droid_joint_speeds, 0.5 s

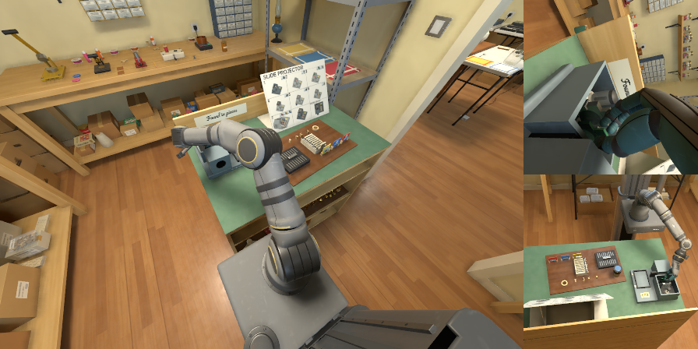R joints 13 46 42 79 -88 61 60, 636 21 103, 2 -48 -88, 98 -16 11, 13, tips 13 27 105, 20 52 105, 5 52 105. Torso joints 535. Base. Camera 5 121 640, 53 -31 -79, -51 -86 0

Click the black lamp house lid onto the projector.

[-0.08, -0.09, 0.07, -0.18, 0.17, 0.16, -0.22, 0.76, 0.000, -0.010, 0.000, 0.000, 0.010, 0.000, 0.000, 0.010, 0.000, 0.000, 0.000, 0.000, 0.000]
